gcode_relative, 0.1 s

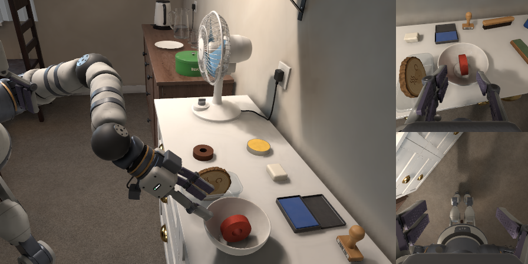R 343 4 1090, 0 0 -100, 0 -100 0, 120. L 674 207 923, 63 44 -64, 58 -81 0, 56. Camera 889 -194 1371, -44 73 -52, 84 54 5

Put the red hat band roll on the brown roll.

T1 G91 G1 X0.0 Y-0.1 Z0.0 A0.0 B0.0 C0.0 S120.0
T2 G91 G1 X3.3 Y0.8 Z-2.8 A0.1 B-0.2 C0.1 S56.2
